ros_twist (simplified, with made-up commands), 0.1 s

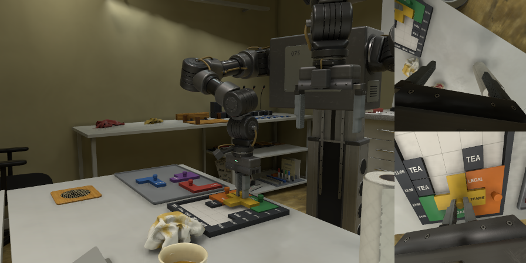R 457 -55 792, 0 0 -100, -17 -99 0, 16. L 578 259 1040, 0 0 -100, 0 100 0, 110. Camera 1250 557 1122, -69 -71 -13, -71 70 -2

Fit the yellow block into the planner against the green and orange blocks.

right_twist: {linear: {x: -0.006, y: -0.003, z: -0.023}, angular: {x: 0.00, y: 0.00, z: 0.00}}
right_gripper: {position: 0.000}
left_twist: {linear: {x: 0.000, y: 0.000, z: 0.000}, angular: {x: 0.00, y: 0.00, z: 0.00}}
left_gripper: {position: 0.110}
